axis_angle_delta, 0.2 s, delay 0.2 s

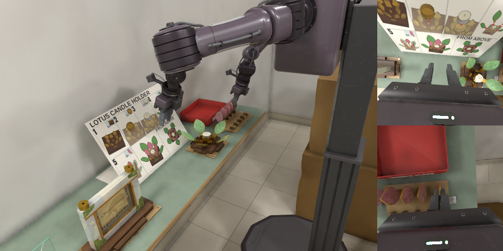R 447 -278 66, 34 0 -94, 0 -100 0, 2. L 480 258 222, 35 0 -94, 0 -100 0, 30. Base. Camera -143 982 713, 51 -71 -48, -84 -54 -9

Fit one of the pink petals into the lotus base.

right position: 0.2 0.4 5.7; rotation: -0.06 -0.13 0.99 1.6; gripper: 0.0
left position: 0.0 0.0 0.0
